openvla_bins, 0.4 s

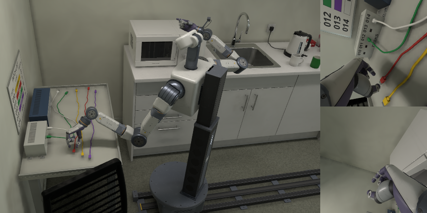R 135 -610 2160, -84 -19 -50, -38 -46 80, 14, tips 15 26 125, 16 67 125, 6 44 75, -10 40 66, -21 39 59. L -509 229 1796, -3 100 6, 99 2 12, 15, tips 15 -25 124, 15 -68 125, 7 -43 74, -10 -40 66, -22 -40 59. Base. Camera 1303, 8 -82 -57

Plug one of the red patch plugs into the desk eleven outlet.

128 128 128 128 128 128 38 128 128 128 128 128 128 128 128 128 128 128 128 128 128 128 128 132 130 129 125 126 40 128 128 128 128 128 128 128 128 128 128 128 128 128 128 128 128 128 128
